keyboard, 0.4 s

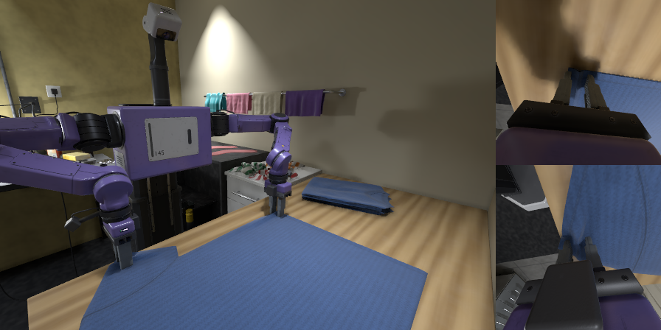R -325 396 507, 0 100 0, 70 -1 -72, 27. L 114 396 787, 1 100 0, 70 0 -72, 28. Base. Camera 1230, 0 26 97, 100 -1 0

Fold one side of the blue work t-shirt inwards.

R> r1 x6 L> x6
